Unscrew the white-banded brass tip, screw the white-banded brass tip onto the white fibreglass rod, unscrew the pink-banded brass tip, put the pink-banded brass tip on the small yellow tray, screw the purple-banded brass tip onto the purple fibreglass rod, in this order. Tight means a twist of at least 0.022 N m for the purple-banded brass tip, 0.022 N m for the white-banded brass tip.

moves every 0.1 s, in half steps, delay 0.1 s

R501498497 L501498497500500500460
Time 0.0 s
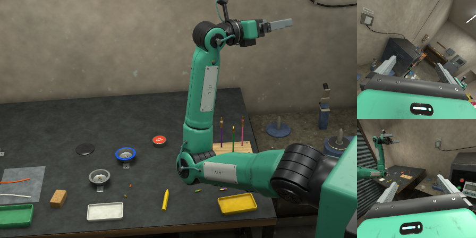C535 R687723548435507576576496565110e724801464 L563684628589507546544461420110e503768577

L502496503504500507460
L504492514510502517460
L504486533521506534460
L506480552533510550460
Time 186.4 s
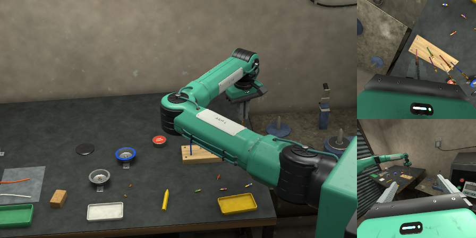C535 R687723548435508576576497565110e725800464 L544787660500600500413500451007e492727582

L501498497500378500500
L501498497500378500500e501492502
L501498497500378500500
L501498497502378499500
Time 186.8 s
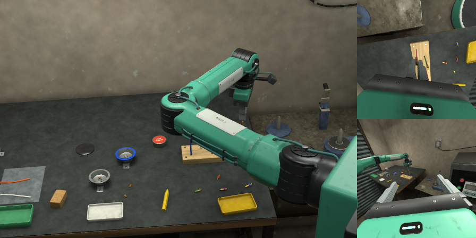C535 R687723548435508576576497565110e724800463 L544787660500600500494500400007e492726582

L501498497500378500500
L501498497500378500500
L501498497500378500500
L502498499502378499500
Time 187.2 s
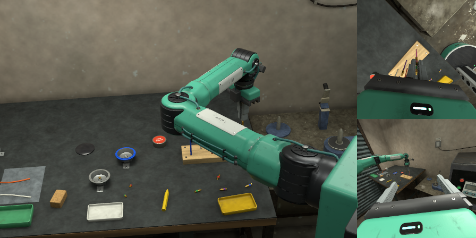C535 R687723548435508576576497565110e724800463 L544787660500600499566500425007e492726582

L502498499500380500500
L502498499500378500500
L501498497500378500500
L501498497500378500500
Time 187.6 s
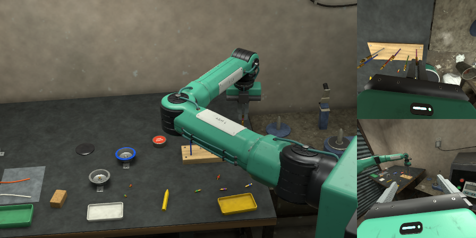C535 R687723548435508576576497565110e724800463 L544787660500600499600500502007e492727582

L501498497500378500500e501494502
L501498497500378500500
L501498497500378500500
L501498497500378500500
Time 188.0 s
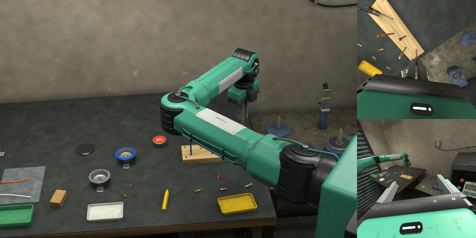C535 R687723548435508576576497565110e724800463 L544787660501600500562500579007e492726582

L501498497500378500500
L501498497500380500500
L501498497500378500500
L501498497500386500500
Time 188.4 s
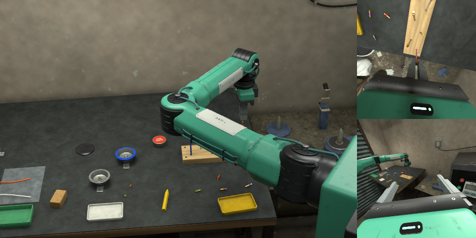C535 R687723548435508576576497565110e724800463 L544787660500600500479500598007e492727582

L501498497500428500500
L501498497500472500500
hold
hold
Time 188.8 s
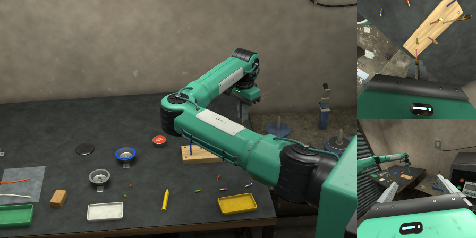C535 R687723548435507576576497565110e724800463 L544787660500600500440500580007e492727582

L501498497500550500510
L501498497500598500509
L501498497500620500500e502494503
L501496497500622500500
